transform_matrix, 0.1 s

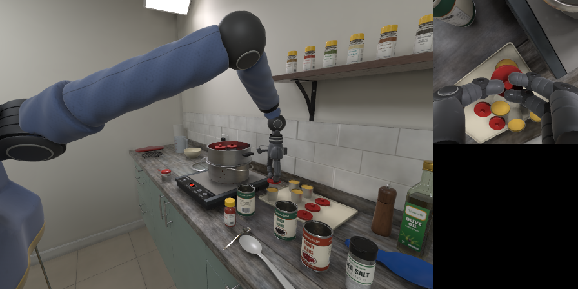R 101 -1053 106, 0 -1 -100, 86 -50 1, 2, tips 0 -14 158, 15 14 160, -15 8 159. Base. Camera -575 -478 468, 90 -38 -22, -40 -92 -3
matrix: 0.502 0.865 0.003 0.101 0.865 -0.502 -0.008 -1.053 -0.005 0.006 -1.000 0.106; gripper: 0.002; thumb: 0.000 -0.014 0.158; index: 0.015 0.014 0.160; middle: -0.015 0.008 0.159
base: 0.000 0.000 0.000

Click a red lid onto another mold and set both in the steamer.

matrix: 0.502 0.865 0.002 0.100 0.865 -0.502 0.000 -1.049 0.001 0.002 -1.000 0.106; gripper: 0.001; thumb: 0.000 -0.011 0.156; index: 0.015 0.009 0.158; middle: -0.015 0.007 0.158
